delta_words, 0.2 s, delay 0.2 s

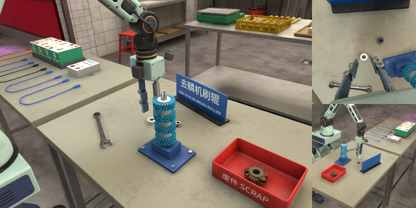R -41 409 696, 0 100 0, 71 0 -70, 45. Base. Camera 468, -3 49 87, 100 6 0

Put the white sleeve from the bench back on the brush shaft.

R down 27 tipaway 0 B500500500
